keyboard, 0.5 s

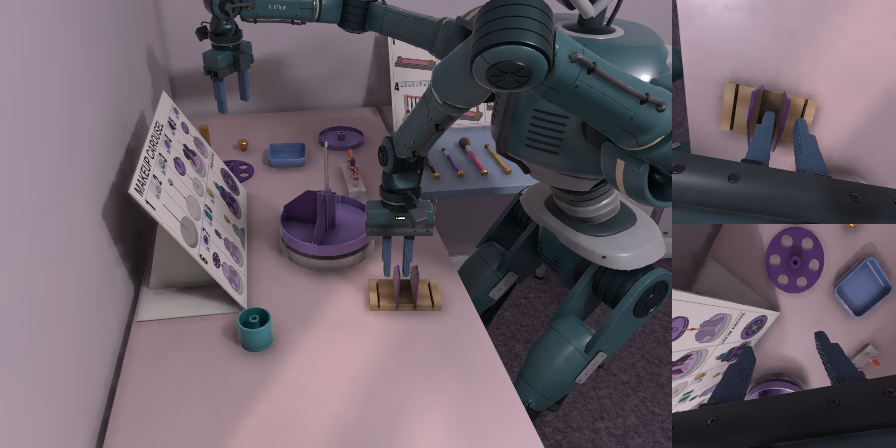R -227 465 1170, 0 100 2, 50 -2 87, 66. L 104 613 766, 0 98 -18, -100 0 1, 22. Base. Camera 1441, 0 56 83, 100 0 0

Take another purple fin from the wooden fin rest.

L> f1 x20
